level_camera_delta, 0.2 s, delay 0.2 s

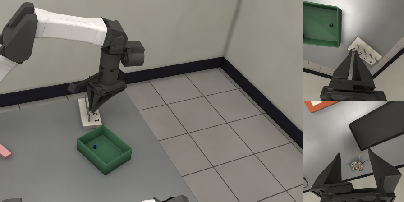R 65 726 313, 1 100 4, -26 -4 96, 75. L -77 772 889, -5 100 -5, -66 1 75, 9. Camera 853, 8 63 78, 99 -13 0

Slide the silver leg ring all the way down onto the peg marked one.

R500500500 L496510518500502500496
